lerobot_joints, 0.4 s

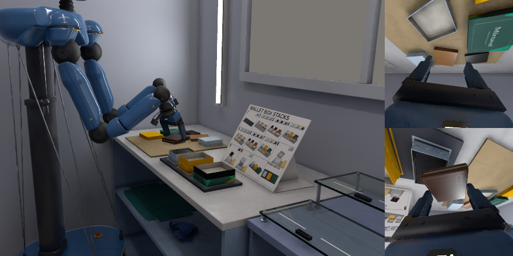R joints -4 14 114 21 -109 -40, 532 -109 124, 26 36 -90, -81 59 0, 84. L joints 6 9 121 1 -102 -2, 545 258 128, 48 3 -88, -6 100 0, 78. Torso joints 637. Base. Camera 547 -1752 513, 4 98 -21, 100 -4 1
{"right_j1.pos": -3.7, "right_j2.pos": 13.7, "right_j3.pos": 114.4, "right_j4.pos": 21.5, "right_j5.pos": -109.4, "right_j6.pos": -39.8, "right_grip.pos": 90, "left_j1.pos": 5.6, "left_j2.pos": 8.9, "left_j3.pos": 121.1, "left_j4.pos": 0.9, "left_j5.pos": -101.5, "left_j6.pos": -1.6, "left_grip.pos": 83, "t1.pos": 636.9, "forward.pos": 0.0, "left.pos": 0.0, "turn_left.pos": 0.0}

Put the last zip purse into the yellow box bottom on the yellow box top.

{"right_j1.pos": 5.0, "right_j2.pos": 17.7, "right_j3.pos": 110.6, "right_j4.pos": 18.2, "right_j5.pos": -107.5, "right_j6.pos": -32.9, "right_grip.pos": 81, "left_j1.pos": 5.6, "left_j2.pos": 8.9, "left_j3.pos": 121.1, "left_j4.pos": 0.9, "left_j5.pos": -101.6, "left_j6.pos": -1.5, "left_grip.pos": 83, "t1.pos": 636.9, "forward.pos": -0.1, "left.pos": 0.1, "turn_left.pos": 0.0}
